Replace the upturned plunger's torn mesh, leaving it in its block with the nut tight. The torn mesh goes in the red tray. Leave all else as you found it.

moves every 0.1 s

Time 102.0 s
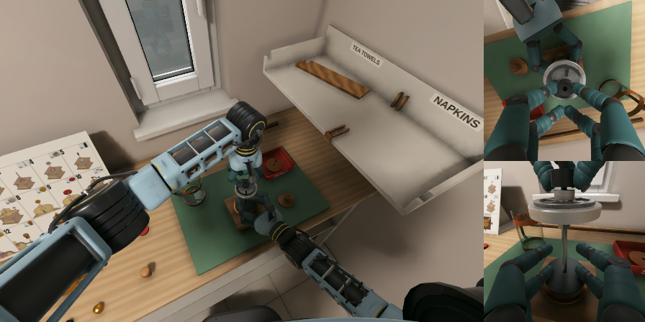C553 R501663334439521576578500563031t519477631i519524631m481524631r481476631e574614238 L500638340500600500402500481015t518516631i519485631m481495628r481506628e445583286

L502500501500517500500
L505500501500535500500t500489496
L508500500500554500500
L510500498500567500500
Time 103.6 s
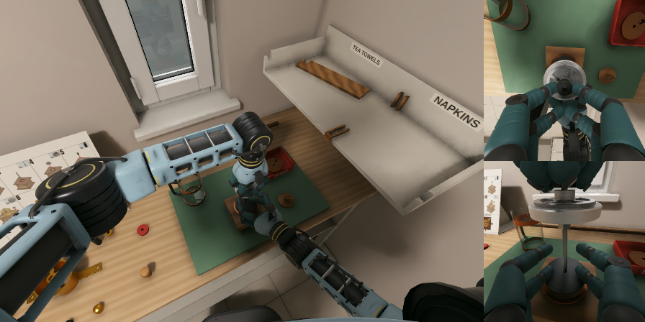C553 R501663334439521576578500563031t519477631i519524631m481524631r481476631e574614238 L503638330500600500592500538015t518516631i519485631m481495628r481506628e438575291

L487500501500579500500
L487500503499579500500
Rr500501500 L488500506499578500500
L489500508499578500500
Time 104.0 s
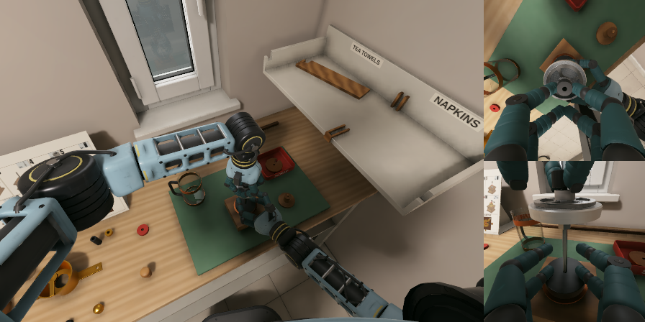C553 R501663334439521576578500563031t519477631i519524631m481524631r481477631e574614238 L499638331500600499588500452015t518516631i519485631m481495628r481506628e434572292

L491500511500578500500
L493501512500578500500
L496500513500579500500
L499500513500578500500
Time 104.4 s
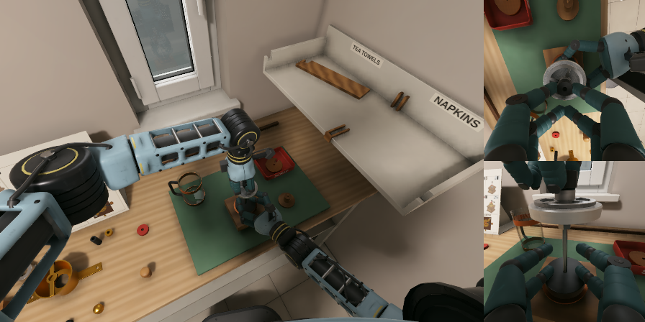C553 R501663334439521576578500563031t519477631i519524631m481524631r481476631e574614238 L496638334500600500518500402015t518516631i519485631m481495628r481506628e434569293

L501500512500571500500
L503500510500561500500t500492497i500514494m500506497r500494497
L502500507500541500500t500497499i500505498m500502499r500498499
Rr500501500 L501500504t500501500i500499500m500499500r500501500
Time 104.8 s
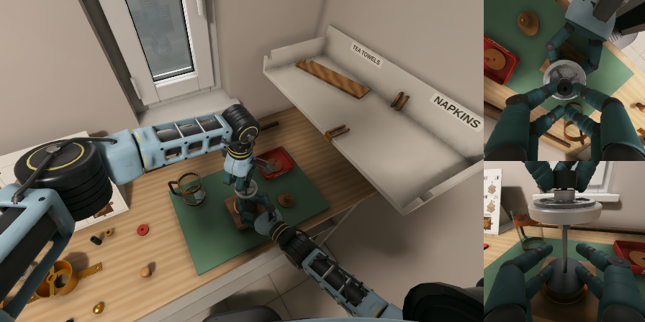C553 R501663334439521576578500563031t519477631i519524631m481524631r481476631e574614238 L497638337500600500449500414016t518517631i519485631m481494628r481507628e437567293

L500500502500508500500t500503500i500497500m500497500r500503500
Lt500505500i500495500m500495500r500505500
Lt500506500i500493500m500488502r500510502
Li500495500m500488502r500511502
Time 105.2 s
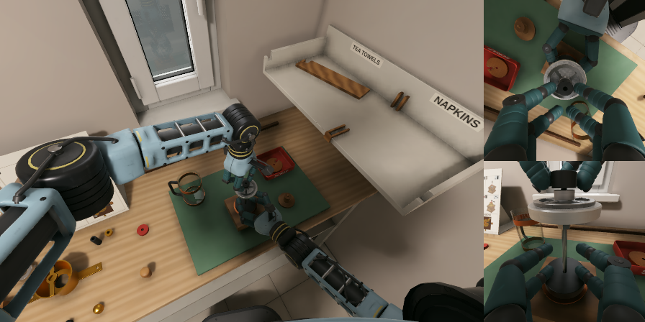C553 R501663334439521576578500563031t519477631i519524631m481524631r481476631e574614238 L497638338500600500443500418025t518522631i519480632m481489629r481511629e437567294

Lt500501500i500498500m500490502r500510502
L499501500500497500500t500499500m500494501
L498501498500483500500t500498500e496505498
L497501495500465500500
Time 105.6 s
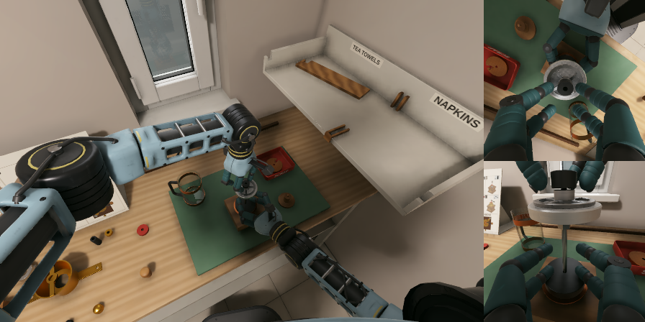C553 R501663334439521576578500563031t519477631i519524631m481524631r481476631e574614238 L497638337500600500447500415028t518522631i519478632m481480631r481520630e437567293

L497500492500446500500m500498500
L498501490500433500500
L500501489500425500500
L502501489500422500500
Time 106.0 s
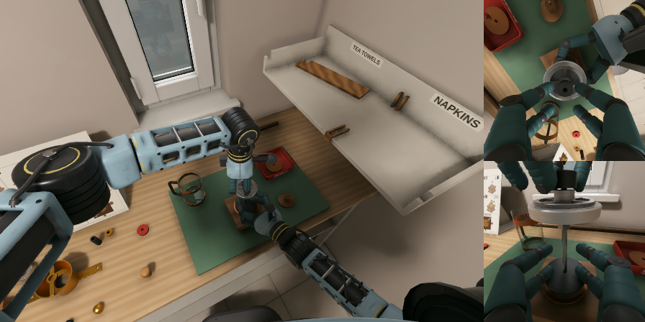C553 R501663334439521576578500563031t519477631i519524631m481524631r481476631e574614238 L496638334499600500512500401028t518522631i519478632m481478631r481521631e435569293

L504500490500422500500
L507500491500422499500
L509500493500422499500
L511501495500421500500e508512496
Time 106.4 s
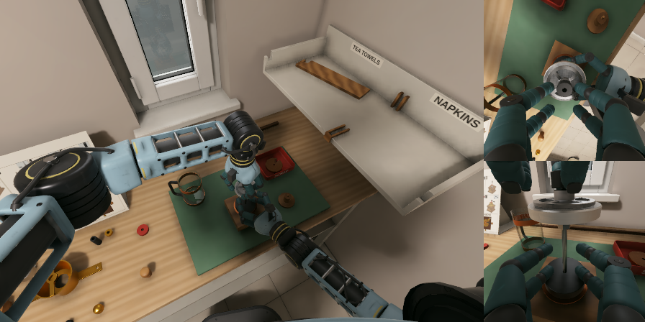C553 R501663334439521576578500563031t519477631i519524631m481524631r481476631e574614238 L498638331500600500584500446028t518522631i519478632m481478631r481521631e434571292

L512501497500421500500
L512501500500421500500
L511500503500422500500
L510500506500422500500
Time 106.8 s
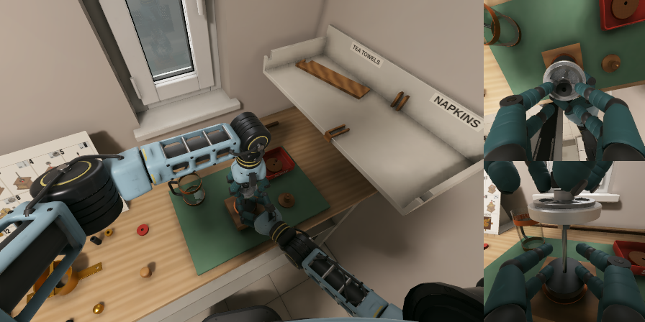C553 R501663334439521576578500563031t519477631i519524631m481524631r481476631e574614238 L502638330500600499595500532028t518522631i519478632m481478631r481521631e438575291

L509501508500422500500
L507501510500422500500
L505501512501422500500
L503500513501422500500e513507495
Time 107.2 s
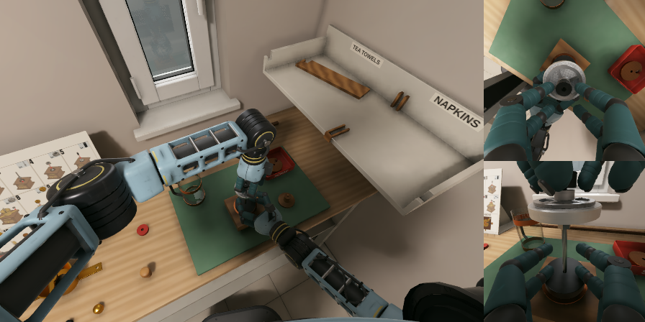C553 R501663334439521576578500563031t519477631i519524631m481524631r481476631e574614238 L505638333501600499545500589028t518522631i519478632m481478631r481521631e443576290

L500500513501421500500
L497500512500421500500
L494501511500422500500
Rm500496500 L491501510500422500500
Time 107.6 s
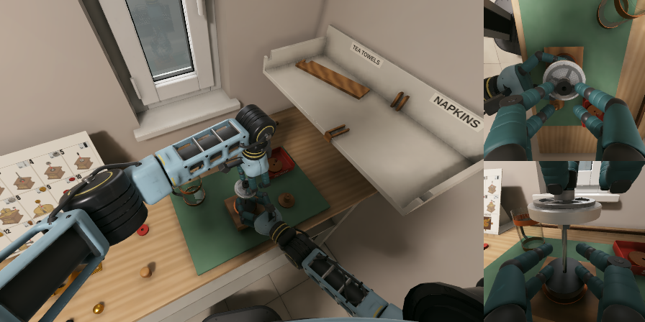C553 R501663334439521576578500563031t519477631i519524631m481524631r481476631e574614238 L505638337500600500449500586028t518522631i519478632m481478631r481521631e446579289

L490501509500422500500
L488501507500423500500
L488501504500429500500
L489501502501439500500
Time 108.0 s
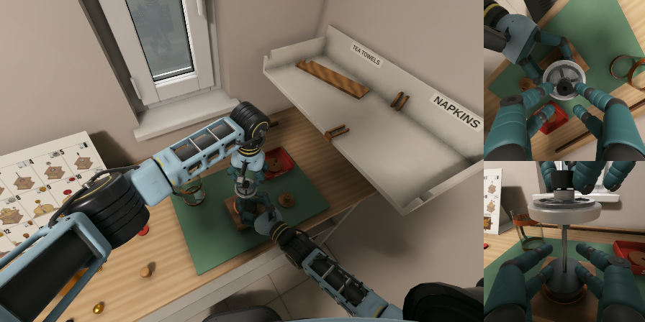C553 R501663334439521576578500563031t519477631i519524631m481523631r481476631e574614238 L502638339500600500403500526028t518522631i519478632m481478631r481521631e446581288

L493500501501459500500
hold
hold
hold
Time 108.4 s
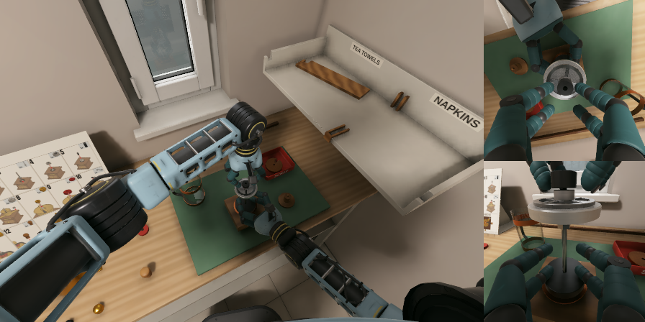C553 R501663334439521576578500563031t519477631i519524631m481523631r481476631e574614238 L500638340500600501402500481028t518522631i519478632m481478631r481521631e445582287

hold
Rr500502500
L499501500t500489500i500506499m500511500r500490500
hold
Rr500502499 L498501499t500495500
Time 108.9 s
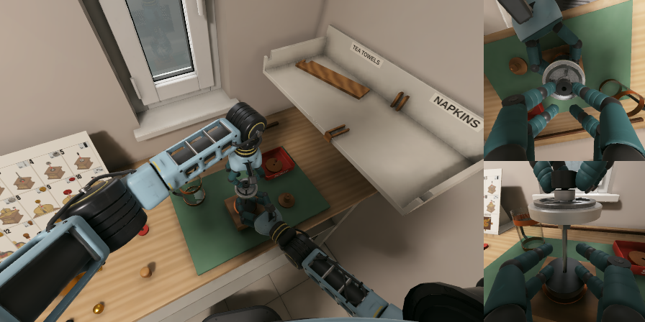C553 R501663334439521576578500563031t519477631i519524631m481524631r481476631e574614238 L500638340500600501402500481018t518515632i519482631m481486631r481514631e445582287

L499500500t500502499i500505500r500496500
Rm500496499 L501501500499509500500t500495498i500505499m500502499r500498499
L504501501499525500500t500490497i500510497m500507497r500493497
L507500500500545500500t500486495i500515494m500513494r500487494
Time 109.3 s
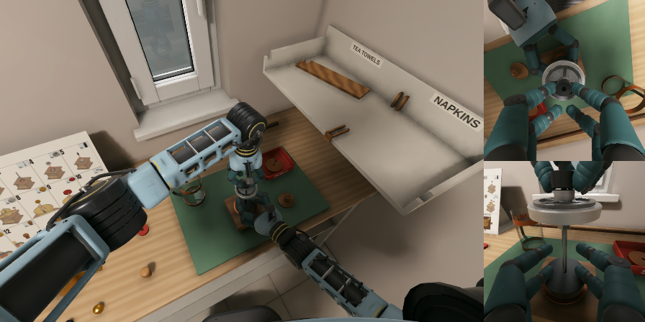C553 R501663334439521576578500562031t519477631i519524631m481523631r481476631e574614238 L500639339500600500400500496016t518515631i519483631m481491629r481509629e445582287

Rr500503500 L509500499500561500500i500516493m500512494e505494503
L511500497500571500500m500508496r500492496e505494503
L511500495499576500500e503493502
L509500492500578500500e500495503
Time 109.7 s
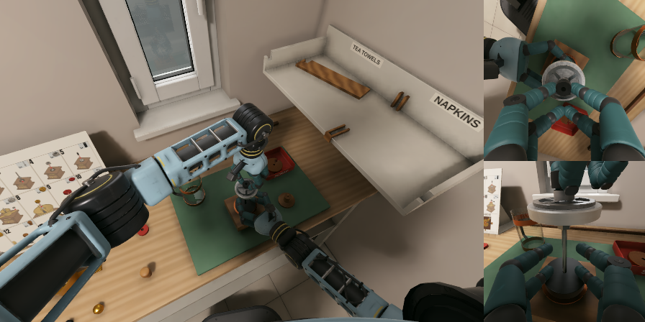C553 R501663333439521576578500563031t519477631i519524631m481524631r481476631e574614238 L504638338500600500427500568015t518514631i519483631m481494628r481506628e446579288

Rm500497499 L506500490500579500500
L504500489500578500500
L501500488499578500500
Rm500497500 L498500488499578500500
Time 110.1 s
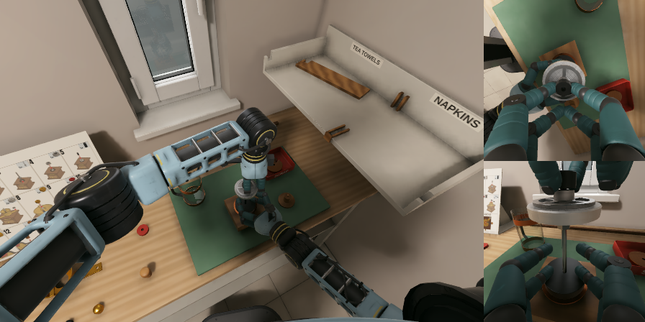C553 R501663333439521576578500563031t519477631i519524631m481524631r481476631e574614238 L506639335501600501496499600015t518514631i519483631m481494628r481506628e444578289

L495500488499578500500
L493500489500578500500
Rr500504500 L491500491500578500500
L489500493500579500500
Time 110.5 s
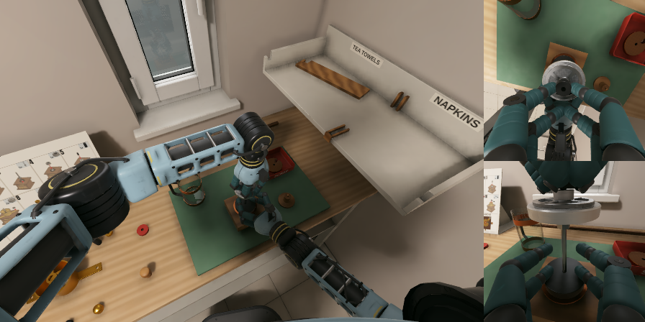C553 R501663334439521576578500563031t519477631i519524631m481523631r481476631e574614238 L503639331501600500582500557015t518514631i519483631m481494628r481506628e440576290

Rm500498500 L487500496499579501500
L486500499499578501500
L486500502500578501500e489493502
L487500504500578500500e490494502
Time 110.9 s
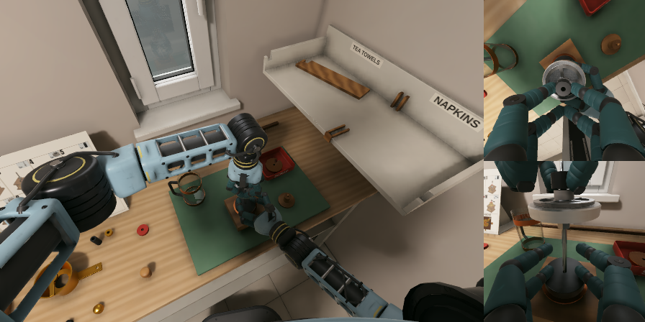C553 R501663334439521576578500563031t519477631i519524631m481524631r481476631e574614238 L499639330499600500596500472015t518514631i519483631m481494628r481506628e435573292

L488500506500578500500
L490500509499578500500
L492500511499578500500
L495500513499579500500
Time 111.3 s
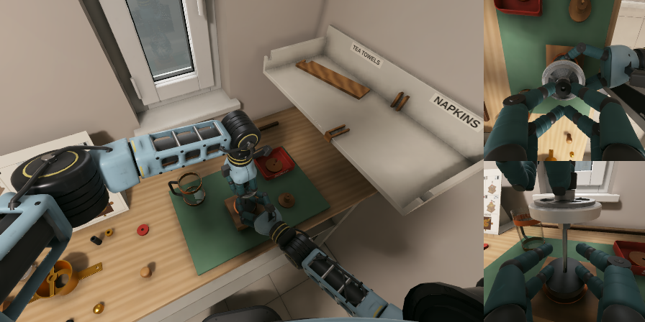C553 R501663334439521576578500563031t519477631i519524631m481524631r481477631e574614238 L497639332499600500549500413015t518514631i519483631m481494628r481506628e434570292

Rr500503499 L498500513500579500500
L500500513500575500500
L502500511500567500500
L502500509500551500500t500495498i500509497m500503498r500497498
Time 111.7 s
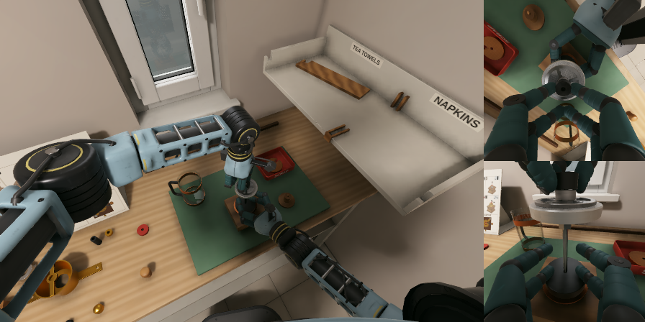C553 R501663334439521576578501563031t519477631i519524631m481524631r481477631e574614238 L496639336499600500459500409015t518514631i519483631m481494628r481506628e436568293

L501500506500531500500t500499500i500499500m500499500r500499500
L501500503t500502500i500498500m500498500r500502500
Rm500496500 Lt500504500i500496500m500496500r500504500
Rr500502500 Lt500507500i500494500m500491501r500510501
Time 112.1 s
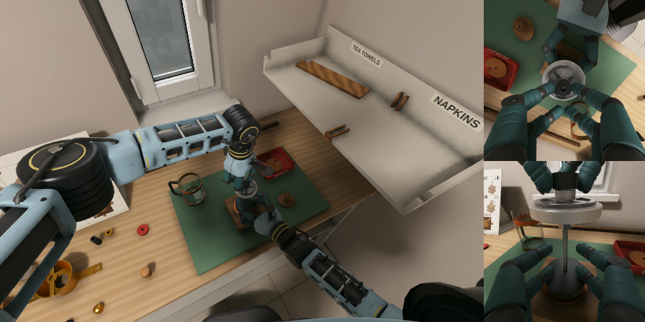C553 R501663334439521576578500563031t519477631i519524631m481524631r481477631e574614238 L497639337499600500443500418021t518517631i519480631m481491628r481508628e437567294

Lt500507500m500489502r500512502
Lt500504500i500499500m500490502r500511502
Rm500497499 Lt500501500m500493502r500507502
L498500499500490500500r500504501
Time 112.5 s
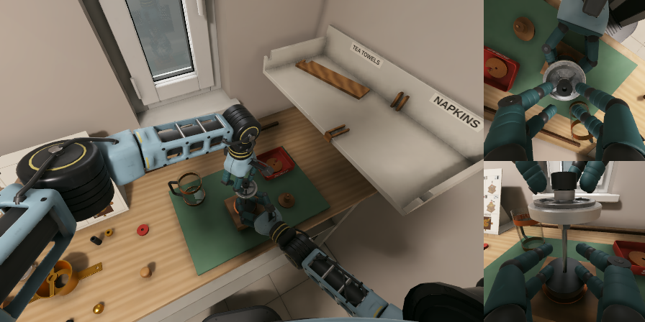C553 R501663334439521576578500563031t519477631i519524631m481524631r481476631e574614238 L497639337499600500443500418029t518523631i519477631m481481630r481520630e437567294

L497500497500474500500m500497501r500503501
L496501494500455500500
L497501491500439500500
L499501489500429500500e491509496
